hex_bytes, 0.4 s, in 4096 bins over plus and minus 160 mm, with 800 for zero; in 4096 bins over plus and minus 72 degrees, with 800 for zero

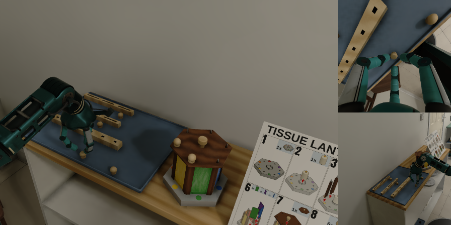R -227 611 665, 1 100 -1, -29 -1 -96, 29, tips 0 -22 153, 20 12 153, -20 12 153. Base. Camera 668, 4 57 82, 100 -8 0

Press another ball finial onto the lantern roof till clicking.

7EB8048358068007F9CDE800800800800800800800800800800800800
